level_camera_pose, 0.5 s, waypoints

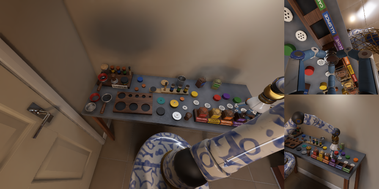R 593 613 293, -1 100 -6, -90 -3 -44, 32, tips 0 -24 132, 20 10 132, -22 12 132. Base. Camera 1519, 0 81 58, 100 0 0
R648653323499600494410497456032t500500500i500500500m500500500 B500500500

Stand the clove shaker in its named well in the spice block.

R648653323499600494410497456042t500494500i506503500m495503501
